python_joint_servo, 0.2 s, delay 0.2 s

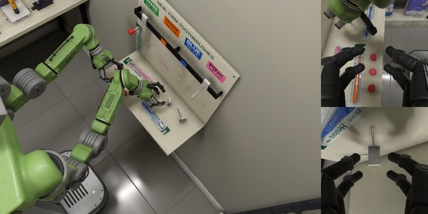R joints -28 18 29 59 -9 -103 6, 665 -77 71, 55 -46 -70, 64 77 0, 47, tips 18 -32 147, 18 31 147, -18 31 147, -18 -31 147. L joints 11 -16 95 23 87 -122 41, 539 107 139, 13 -69 -72, -99 -7 -12, 36, tips 18 26 147, 18 -26 147, -18 -26 147, -18 26 147. Torso joints 744. Base. Camera 176 -468 1389, 32 24 -92, 76 -64 10
right.servo_j([-0.485, 0.319, 0.499, 1.022, -0.160, -1.806, 0.103])
right.gripper.move(0.047)
right.move_thumb(0.018, -0.032, 0.147)
right.move_index(0.018, 0.031, 0.147)
right.move_middle(-0.018, 0.031, 0.147)
right.move_ring(-0.018, -0.031, 0.147)
left.servo_j([0.188, -0.282, 1.657, 0.410, 1.521, -2.132, 0.713])
left.gripper.move(0.036)
left.move_thumb(0.018, 0.026, 0.147)
left.move_index(0.018, -0.026, 0.147)
left.move_middle(-0.018, -0.026, 0.147)
left.move_ring(-0.018, 0.026, 0.147)
torso.move(0.744)
base.move(0.000, 0.000, 0.000)

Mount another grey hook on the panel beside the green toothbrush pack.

right.servo_j([-0.461, 0.326, 0.450, 1.054, -0.169, -1.752, 0.055])
right.move_thumb(0.018, -0.031, 0.147)
left.gripper.move(0.037)
